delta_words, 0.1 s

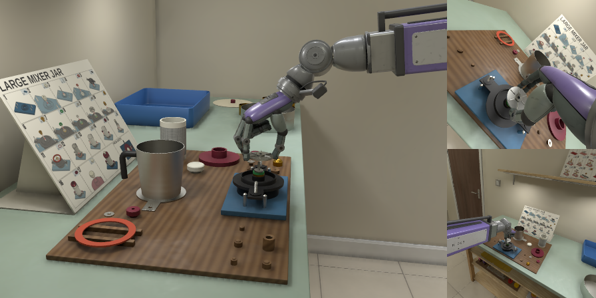R 85 294 921, 0 100 0, -99 0 -11, 47, tips 15 15 122, 24 78 123, 6 76 123, -8 28 64, -17 31 56. Base. Camera 406, 1 30 95, 100 -2 0

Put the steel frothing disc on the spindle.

R left 3 down 4 away 2 tipaway 0 close 15t501512498i499494500m500493499r500500498l500500501 B500500500
